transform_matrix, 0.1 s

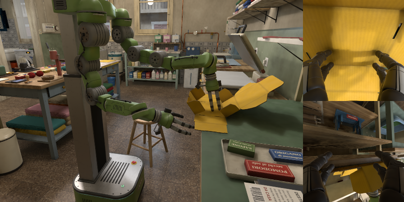R 534 -205 789, 82 42 -39, -46 89 0, 106, tips 18 -60 146, 18 61 146, -18 61 146, -18 -61 147. L 693 -21 841, 24 -1 -97, 3 100 0, 106, tips 18 61 147, 18 -61 146, -18 -61 146, -18 60 147. Base. Camera 558 -1094 1218, -20 92 -33, 98 21 0
right matrix: -0.346 -0.460 0.818 0.534 -0.177 0.888 0.424 -0.205 -0.921 0.002 -0.389 0.789; gripper: 0.106; thumb: 0.018 -0.060 0.146; index: 0.018 0.061 0.146; middle: -0.018 0.061 0.146; ring: -0.018 -0.061 0.147
left matrix: -0.970 0.033 0.242 0.693 0.031 0.999 -0.013 -0.021 -0.242 -0.005 -0.970 0.841; gripper: 0.106; thumb: 0.018 0.061 0.147; index: 0.018 -0.061 0.146; middle: -0.018 -0.061 0.146; ring: -0.018 0.060 0.147
base: 0.000 0.000 0.000

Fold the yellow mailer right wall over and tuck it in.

right matrix: -0.339 -0.443 0.830 0.553 -0.169 0.896 0.410 -0.200 -0.926 -0.002 -0.379 0.788; index: 0.018 0.062 0.146; ring: -0.018 -0.061 0.146
left matrix: -0.969 0.039 0.242 0.691 0.038 0.999 -0.008 -0.020 -0.242 0.001 -0.970 0.824; gripper: 0.091; thumb: 0.018 0.056 0.148; index: 0.018 -0.060 0.148
